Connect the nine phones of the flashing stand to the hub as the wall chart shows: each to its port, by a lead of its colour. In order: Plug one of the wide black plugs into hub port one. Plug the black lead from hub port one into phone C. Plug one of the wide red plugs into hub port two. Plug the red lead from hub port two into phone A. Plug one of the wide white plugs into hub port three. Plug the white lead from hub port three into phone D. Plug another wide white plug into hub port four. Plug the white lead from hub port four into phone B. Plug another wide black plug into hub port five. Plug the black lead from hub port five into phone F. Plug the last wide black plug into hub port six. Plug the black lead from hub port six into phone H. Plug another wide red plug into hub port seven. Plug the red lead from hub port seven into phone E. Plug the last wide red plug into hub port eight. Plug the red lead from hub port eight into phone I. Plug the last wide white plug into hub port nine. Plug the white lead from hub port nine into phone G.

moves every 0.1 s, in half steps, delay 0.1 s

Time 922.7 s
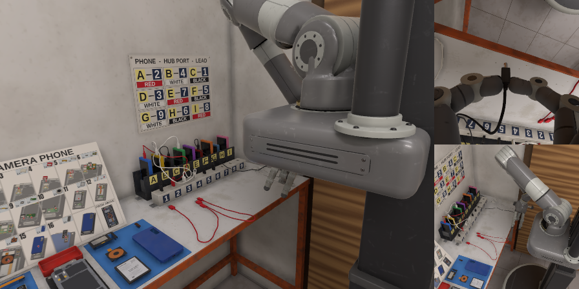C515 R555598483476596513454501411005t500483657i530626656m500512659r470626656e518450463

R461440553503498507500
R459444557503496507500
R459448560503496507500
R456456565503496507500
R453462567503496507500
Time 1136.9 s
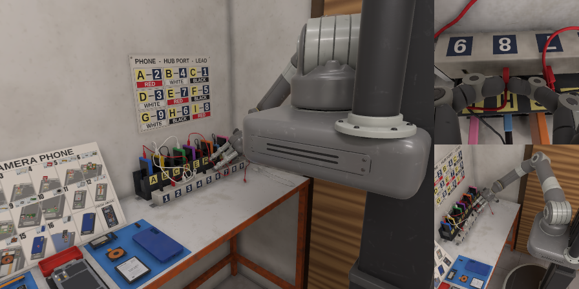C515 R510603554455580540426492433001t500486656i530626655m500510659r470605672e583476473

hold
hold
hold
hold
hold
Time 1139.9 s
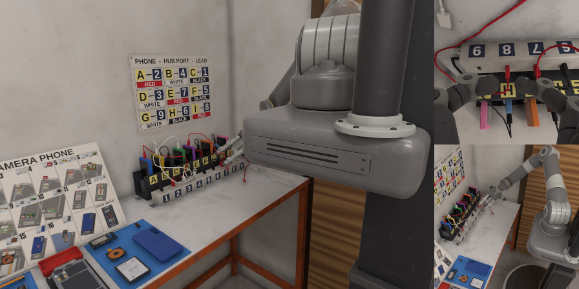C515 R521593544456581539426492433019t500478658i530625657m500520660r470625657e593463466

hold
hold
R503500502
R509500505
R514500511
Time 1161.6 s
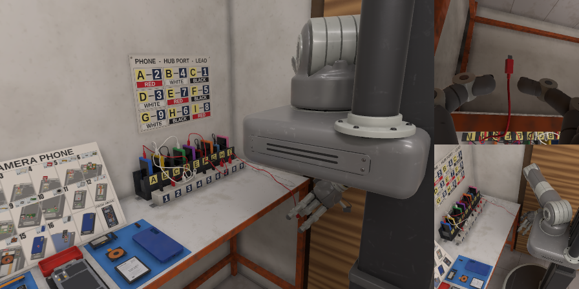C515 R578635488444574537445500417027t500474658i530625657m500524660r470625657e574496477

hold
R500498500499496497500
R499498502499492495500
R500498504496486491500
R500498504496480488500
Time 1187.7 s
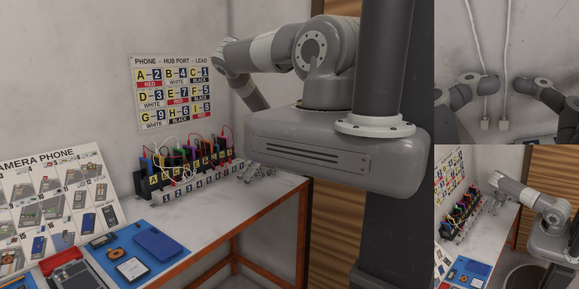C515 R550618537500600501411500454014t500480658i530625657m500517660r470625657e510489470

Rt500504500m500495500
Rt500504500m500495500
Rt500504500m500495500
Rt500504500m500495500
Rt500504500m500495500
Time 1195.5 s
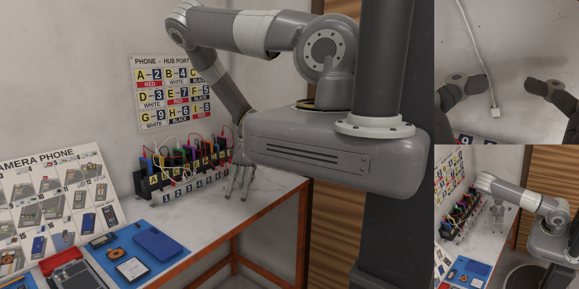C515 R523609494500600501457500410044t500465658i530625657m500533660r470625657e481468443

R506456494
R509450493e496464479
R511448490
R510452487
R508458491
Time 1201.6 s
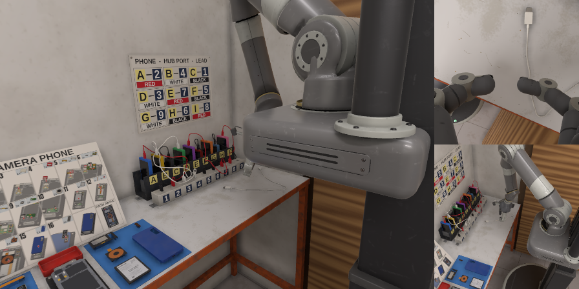C515 R525591488478596515536494593027t500473658i530625657m500524660r470623659e516432450

hold
R500500500500500500500
hold
hold
R493506508499510502500
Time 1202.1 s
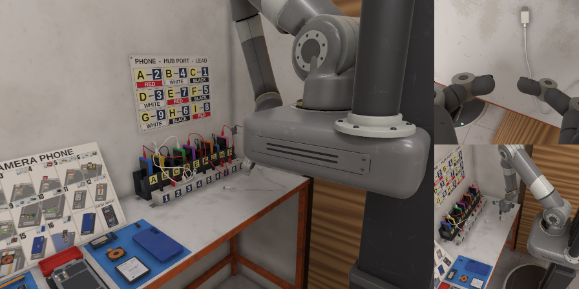C515 R525591488478596515540495591027t500473658i530625657m500524660r470623659e516432450

R484514516498518503500
R475524527496514502500
R468534534497508501500
R460542539500504500500
R459544541
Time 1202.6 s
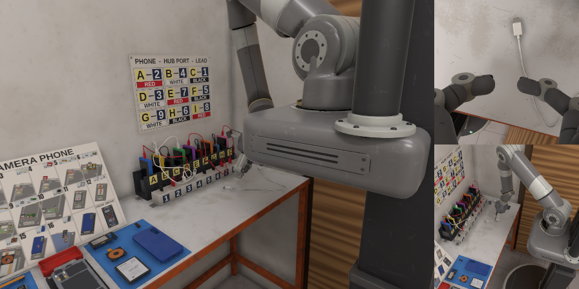C515 R519597494478596515550498587027t500473658i530625657m500524660r470623659e515437454

R458542542e479548520
R462540540e481544516
R464532532502500501500e486538512
R472524527e489528510
R481516519e491520507
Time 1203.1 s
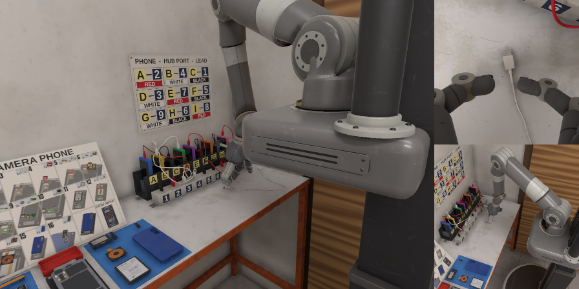C515 R508608505478596516550497587027t500473658i530625657m500524660r470623659e510449459

R488508512
R495504504
hold
hold
R499504502
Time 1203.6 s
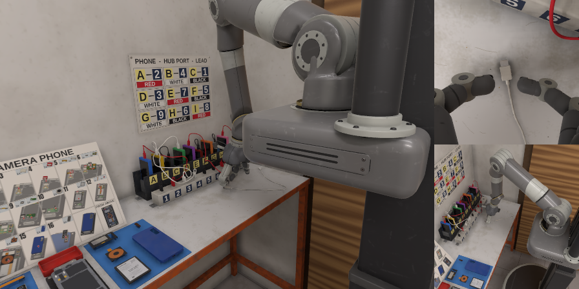C515 R506610507478596516550497586027t500473658i530625657m500524660r470623659e509452460

R498510503
R498518503
R498522503
R498522503
R498518503
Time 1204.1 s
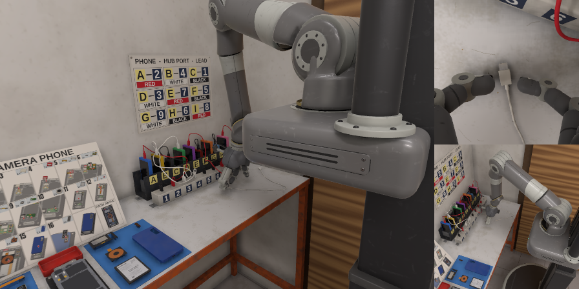C515 R505614508478596516550497587027t500473658i530625657m500524660r470623659e509456462

R502516501
R503510499
R500504500r500502498
Rr500502498
Rr500503498
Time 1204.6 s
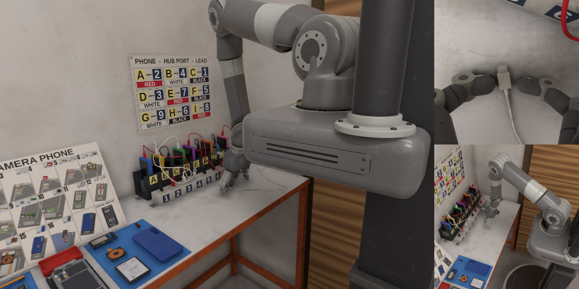C515 R505617508478596516550497586027t500473657i530625657m500524660r470623659e508459463

Rr500503497
Rt500504501m500496500r500502498
Rt500505501m500495500
Rm500495500
Rt500504500m500495500
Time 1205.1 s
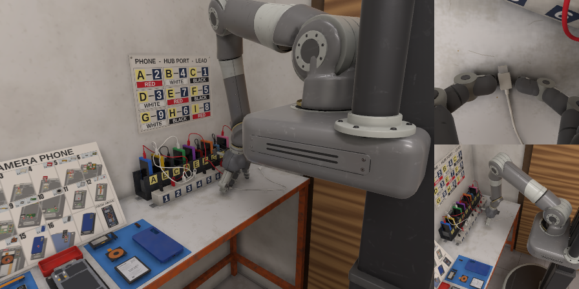C515 R505617508478596516550497586020t500476658i530625657m500520660r470625656e509459463

Rm500495500
Rt500503500m500495500
Rt500503500m500495500
Rt500499500m500499499
Rt500504498i500497503m500492495r500496503
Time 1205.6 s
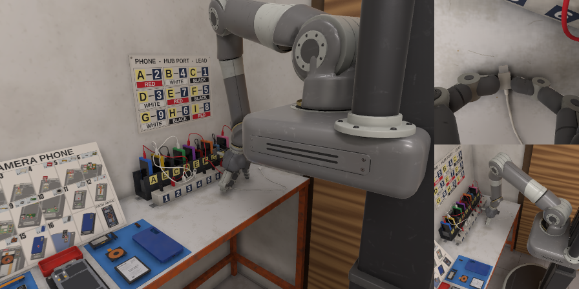C515 R505617508478596516550497586012t500480658i530625657m500515661r470625656e509459463

Rt500509495i500493506m500484490r500493506
Rt500513493m500479487r500493506
Rt500512493i500492506m500482489r500492506
Rt500514492i500492506m500480489r500492506
Ri500492506r500492506
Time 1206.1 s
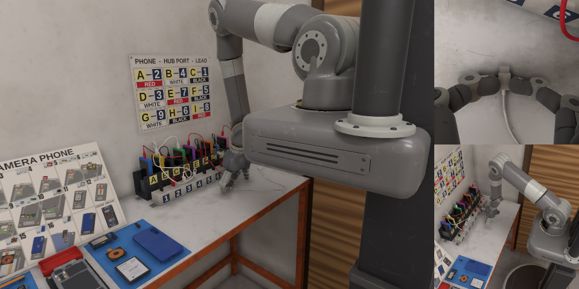C515 R506617508478596517550496586009t500480657i530617664m500513659r470621660e508459463

Ri500492505r500492506
Rt500514492i500508494r500506495
Ri500512491r500511490
hold
Ri500508493
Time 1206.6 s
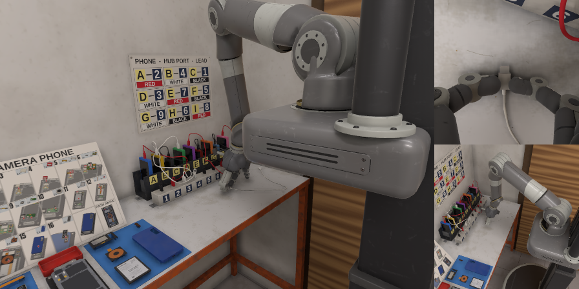C515 R506617508478596517550496586009t500480658i530620661m500512659r470626655e508458463

Ri500505495r500499500
Rr500497503
Rr500496504
hold
hold
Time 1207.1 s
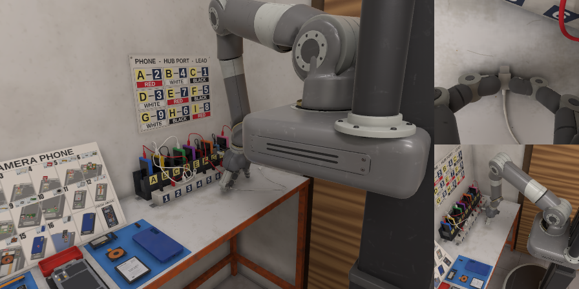C515 R506617508478596516550497586009t500480658i530626656m500513659r470627655e509459463

hold
R498496499
R498486499
R500476500
R501470498
R500466500
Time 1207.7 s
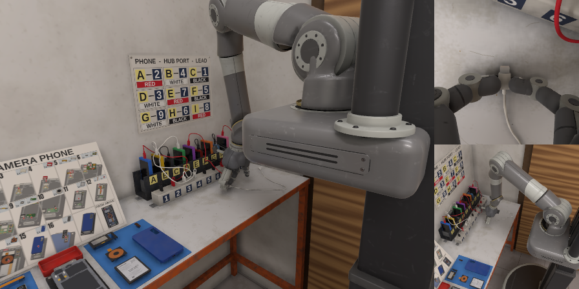C515 R505614508478596516550497586008t500481658i530626655m500513660r470626656e509456462

R499464502e498472485
R500478500
R499494497
R500500500
hold
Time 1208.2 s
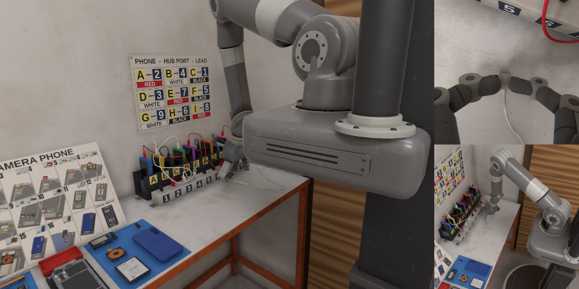C515 R505607508478596516550497586008t500481658i530626655m500513660r470626656e509450459

R500498500
R505494496501498498500
R510490492505494496500
R515480486510488495500
R521472480516484493500
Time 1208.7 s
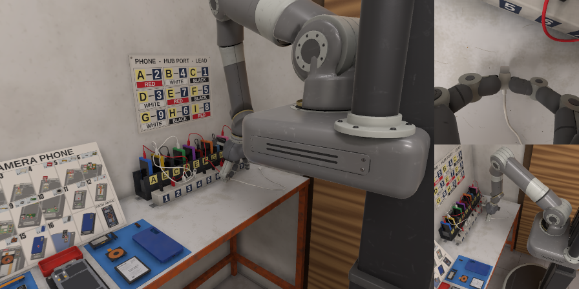C515 R506606507479596517548495587008t500481658i530626655m500513660r470626656e509449458

R527466474519480488500
R532462470520476486500
R532458470521476485500e437484441
R534456474522476483500e433490436
R532450477520476482500e445488436
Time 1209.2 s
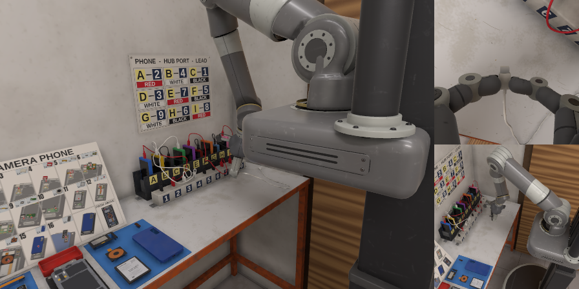C515 R514596501484594531528475593008t500481658i530626655m500513660r470626656e498442446

R531444479519478481500e456482437
R531438484517478480500e466476435
R529432487513476478500e474468431
R528426489512476477500e482462429
R528424491510478476500e489460428
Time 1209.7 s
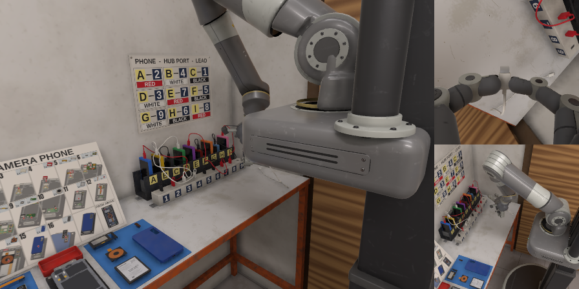C515 R523579496492590544500456590008t500481658i530626655m500513660r470626656e488435428

R526424495508478475500
R523422497508476475500
R518418501505476473500
R515418507502478473500e541438436
R512432507501482479500
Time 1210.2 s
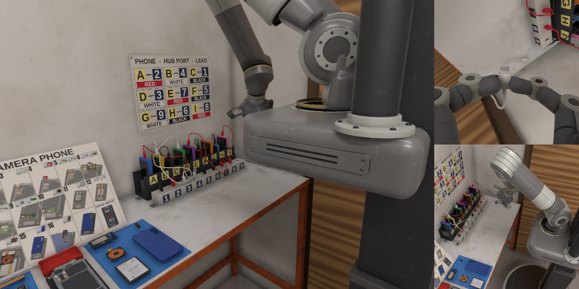C515 R530557494502587550469453583008t500481658i530626655m500513660r470626656e490421409

R508450507499486483500
R505458508498488485500e552458475
R504458509499488486500e543468475
R502460508500488488500e525480473
R500464507499488490500e499494471
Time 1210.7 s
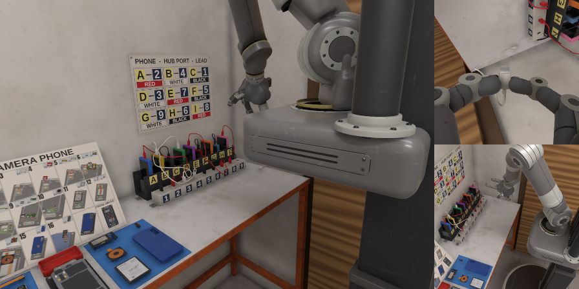C515 R533542496508586550449460577008t500481658i530626655m500513660r470626656e504408400

R501466505497488489500e475508468
R500468504497488489500e464516467
R496458507497486486500e457522463
R495444509492480481500
R492436509491474480500
